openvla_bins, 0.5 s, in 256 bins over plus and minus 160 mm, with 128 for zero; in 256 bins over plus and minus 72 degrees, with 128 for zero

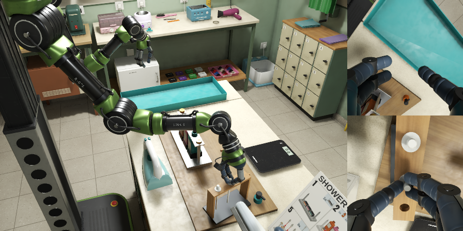R 210 233 1072, 3 80 60, -64 -44 63, 0, tips 0 -10 146, 12 7 147, -12 7 147. L -152 -287 1586, 4 80 60, 58 -50 64, 36, tips 0 27 145, 12 -26 147, -12 -26 147. Base. Camera 1006, -3 -80 -59

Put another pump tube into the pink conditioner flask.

125 64 81 128 128 128 1 128 129 127 128 127 128 128 126 128 128 128 128 128 128 128 73 128 128 128 128 128 128 128 128 128 128 128 128
